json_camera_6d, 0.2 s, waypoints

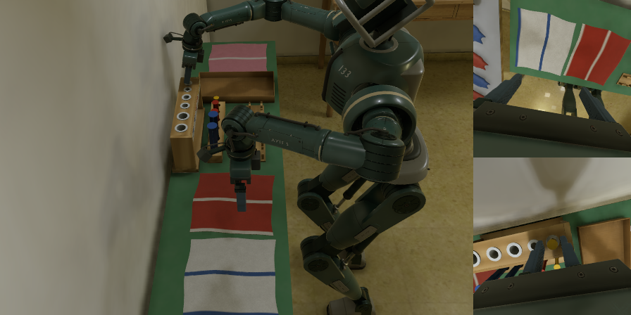R -174 -287 1758, -18 70 69, 2 -70 72, 31. L 14 75 1208, 4 72 69, 3 -69 72, 110. Base. Camera 1195, -4 -72 -69
{"right": {"position": [-0.174, -0.287, 1.758], "rotation": [-0.984, -0.141, -0.109, 0.021, -0.699, 0.715], "gripper": 0.031}, "left": {"position": [0.014, 0.075, 1.208], "rotation": [-0.999, 0.008, 0.051, 0.031, -0.695, 0.719], "gripper": 0.110}, "base": [0.000, 0.000, 0.000]}

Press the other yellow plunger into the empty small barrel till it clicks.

{"right": {"position": [-0.173, -0.290, 1.755], "rotation": [-0.984, -0.141, -0.109, 0.021, -0.698, 0.715], "gripper": 0.031}, "left": {"position": [0.014, 0.075, 1.209], "rotation": [-0.999, 0.008, 0.051, 0.031, -0.695, 0.718], "gripper": 0.110}, "base": [0.000, 0.000, 0.000]}
